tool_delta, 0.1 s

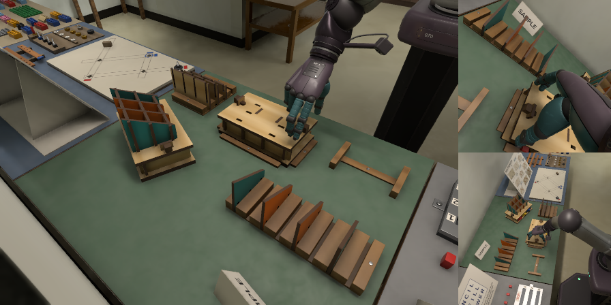R 167 408 525, -1 100 -2, -63 -2 -77, 96, tips 15 -10 123, 22 104 125, 6 99 126, -10 40 66, -22 39 59. Base. Camera 1277, -2 69 72, 100 2 0

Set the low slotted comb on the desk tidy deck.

R500500500t500499499i502501499m501508500r500500500l500500500
